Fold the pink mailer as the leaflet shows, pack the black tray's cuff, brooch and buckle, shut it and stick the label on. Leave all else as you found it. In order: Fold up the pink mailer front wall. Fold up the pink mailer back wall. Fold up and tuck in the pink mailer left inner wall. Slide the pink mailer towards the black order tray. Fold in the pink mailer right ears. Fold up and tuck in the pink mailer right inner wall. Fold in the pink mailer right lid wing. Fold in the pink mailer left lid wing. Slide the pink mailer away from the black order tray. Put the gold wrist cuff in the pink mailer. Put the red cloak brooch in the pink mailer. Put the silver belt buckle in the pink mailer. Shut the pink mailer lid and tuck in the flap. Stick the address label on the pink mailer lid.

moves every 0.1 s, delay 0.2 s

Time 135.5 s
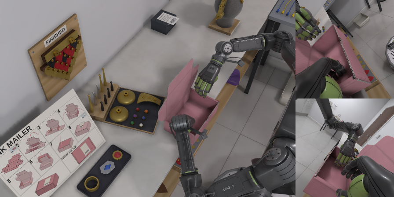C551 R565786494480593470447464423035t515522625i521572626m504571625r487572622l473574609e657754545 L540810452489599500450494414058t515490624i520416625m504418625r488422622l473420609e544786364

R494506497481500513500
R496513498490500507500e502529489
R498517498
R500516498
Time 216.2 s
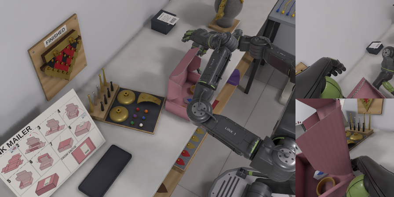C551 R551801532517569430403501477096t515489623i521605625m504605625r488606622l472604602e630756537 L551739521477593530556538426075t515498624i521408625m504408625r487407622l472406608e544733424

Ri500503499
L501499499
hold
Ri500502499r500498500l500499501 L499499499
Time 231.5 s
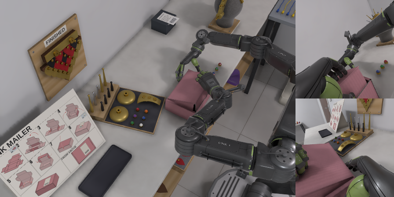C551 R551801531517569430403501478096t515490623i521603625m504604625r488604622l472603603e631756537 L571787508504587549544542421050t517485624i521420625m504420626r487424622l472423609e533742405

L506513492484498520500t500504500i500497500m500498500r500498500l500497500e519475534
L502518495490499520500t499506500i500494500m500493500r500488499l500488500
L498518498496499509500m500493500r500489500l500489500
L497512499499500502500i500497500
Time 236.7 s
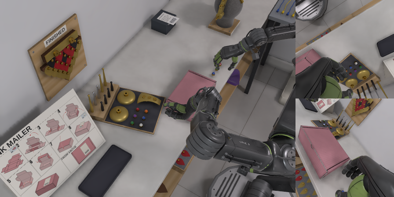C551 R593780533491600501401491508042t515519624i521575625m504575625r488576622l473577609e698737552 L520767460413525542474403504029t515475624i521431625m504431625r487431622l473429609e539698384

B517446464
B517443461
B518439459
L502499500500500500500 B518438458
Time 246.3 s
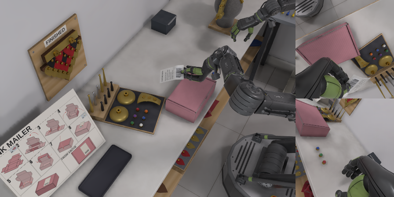C551 R619780581492600500400492497042t515519624i521575625m504575625r488576622l473577609e720737608 L537762498408525530474403501000t515460623i520449625m504450625r487453622l473452609e578706418

hold
hold
hold
hold
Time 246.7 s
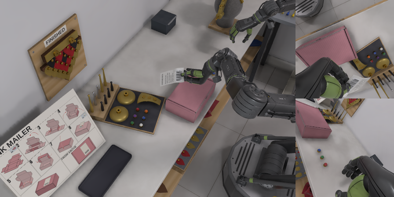C551 R618781580491600499400491496042t515519624i521575625m504575625r488576622l473577609e718737608 L537762496408525529474403501000t515460623i520449625m504450625r487453622l473452609e580706414

R481497487501492499500 L515504502500510499500
R462496476501484498500 L529510507499519497500
R453495470501481497500 L533514509499523496500t499490497
R453495470502481498500 L533514509499523496500
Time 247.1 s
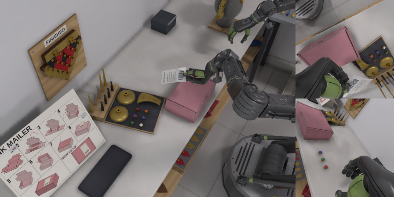C551 R610780575493600499402493484042t515518624i521575625m504575625r488576622l473577609e707737609 L544764498413527541472404505000t515460623i520449625m504450625r487453622l473452609e580707411

R454495471502481498500e440494494 L533512509499523497500
R456494472501482498500e442494489 L532513509499521497500
R455494472501482498500e442496484 L523520504499513498500t499489496i500507497m500505498
R455495472502482498500 L512527498
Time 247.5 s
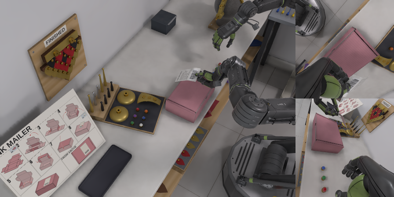C551 R589778562498600500410498457042t515518624i521575625m504575625r488576622l473577609e680734607 L559771503433532567471406516000t515460624i520449625m504449625r487453622l473452609e580710407

R455495472502481498500 L508530495
R455495472501481499500 L508529494
R455495472501481499500 L506517496
R457498473502482498500
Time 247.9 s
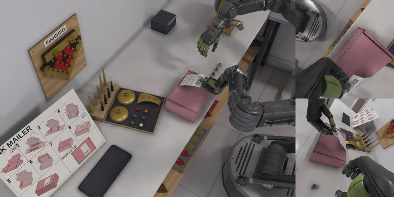C551 R572777551501600502424502436042t515518624i521575625m504575625r488576622l473577609e661734599 L563782502436533569471406518000t515460624i521449625m504450626r487453622l473452609e578715408

R468510480502487499500
R481522488501492500500e479510475 L501499500
R492518496 Le500498501
R498506500500499501500
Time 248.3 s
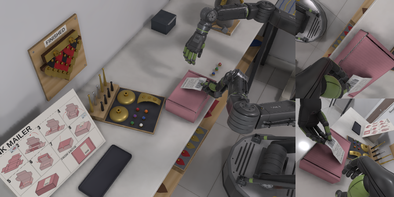C551 R556779541504600504441505420042t515518624i521575625m504575625r488576622l473577609e639736581 L564785501436533569471406517000t515460624i521449625m504450626r487453622l473452609e577718408

hold
hold
hold
hold
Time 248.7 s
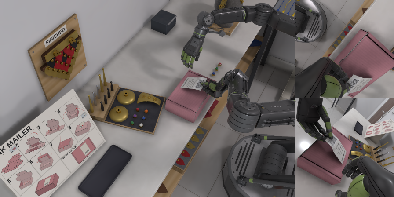C551 R554783540503600504442505418042t515518624i521575625m504575625r488576622l473577609e637738578 L564785502436533569471406518000t515460624i521449625m504450626r487453622l473452609e578717408

R502499502 L501499501
L501499502
R502499502
hold
hold
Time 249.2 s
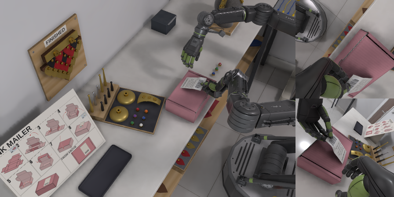C551 R554783541503600504442505418042t515518624i521575625m504575625r488576622l473577609e637738578 L564785502436533569471406518000t515460624i521449625m504450626r487453622l473452609e577717408

hold
R497499488 L500499496500503500500
R493500476 L498499493500506500500
R492501469
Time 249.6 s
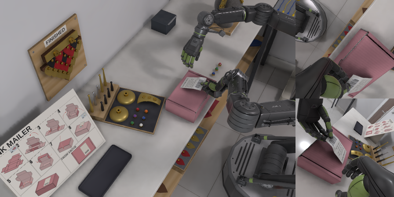C551 R554783541503600504442505419042t515518624i521575625m504575625r488576622l473577609e637738578 L564785502436533570471406518000t515460624i521449625m504450626r487453622l473452609e577717408

R492501470500501500500
R492501472
R493503475 L501499501
R496511481 L500499501
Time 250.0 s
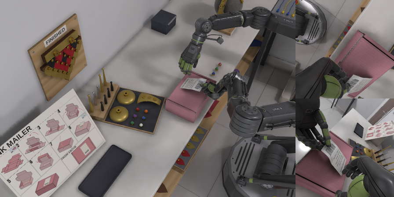C551 R550784527503600504442505419042t515518624i521575625m504575625r488576622l473577609e632739571 L563785500440533573471406519000t515460624i521449625m504450626r487453622l473452609e579718404

R499518490 L498500502
R501515496e498505497 L497500503
R501509499 L498500503
R502505500
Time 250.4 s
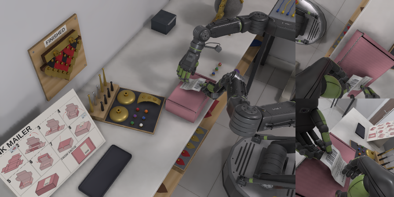C551 R548790520504600504442505419042t515518624i521575625m504575625r488576622l473577609e629741566 L562786501440533572471406519000t515460624i521449625m504450626r487453622l473452609e578718405

R502506500i501500500 L501499500
R502506501 Lt500489496i500506498m500506497
hold
Rm500501501
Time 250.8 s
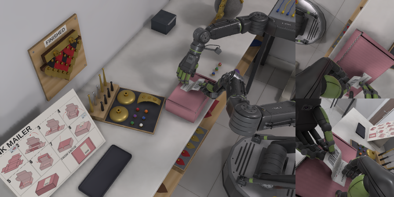C551 R548791520502600503442504419041t515518624i521575625m504574625r488576622l473577609e629742566 L562786501440533573472406519000t515460624i521449625m504449626r487453622l473452609e578718406

hold
Rm500502501 Lt500491497i499504499m501504498
Lt500497499i500501499m500501499
Rm499502502 Lt500501500i500499500m500499500r500499500l500499500
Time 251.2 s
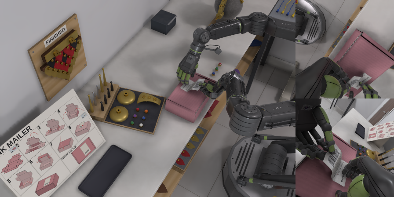C551 R548791520502600503442504419041t515518624i521574625m504574625r488576622l473577609e629742566 L561786501440533572471406519000t515461624i522450625m503450626r487453622l473452609e578718406

Ri500502501m499503502 Lt500503500i500496500m500497500r500496500l500496500
Lt500505500i500494500m500495500r500494500l500495500
Lt500515500i501482500m499483500r499482501l499480500
Lt500511500i500481500m500483499r500485500
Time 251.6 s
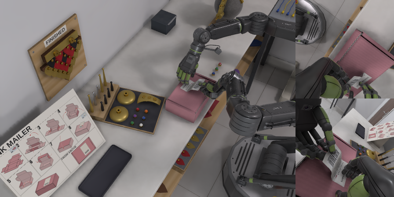C551 R548791520502600503442504419041t515518624i521574625m504574625r488576622l473577609e629742566 L562786501440533572472406519000t515463624i521448625m503447626r487451622l473450609e578718406

Ri501502501m500504502 Li499482500m501483498l500486500
Li499488500m502490498r501493499l501494500
Li499496500
Li500504501m502498500
